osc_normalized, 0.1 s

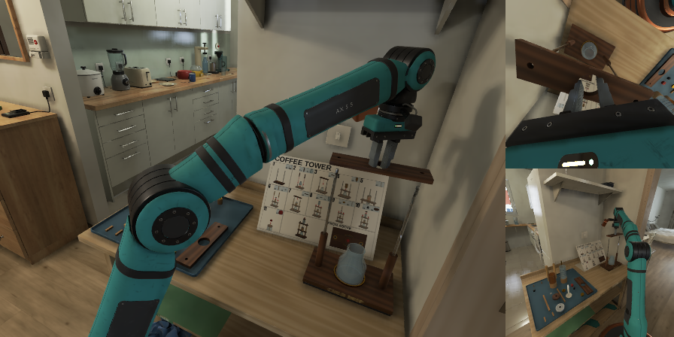R 388 -653 403, 1 0 -100, -23 97 0, 25. Base. Camera -217 -338 676, 90 -1 -44, 1 -100 4

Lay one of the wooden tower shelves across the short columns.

[-0.002, -0.002, -0.007, 0.000, 0.000, 0.000, 0.42, 0.000, 0.000, 0.000]
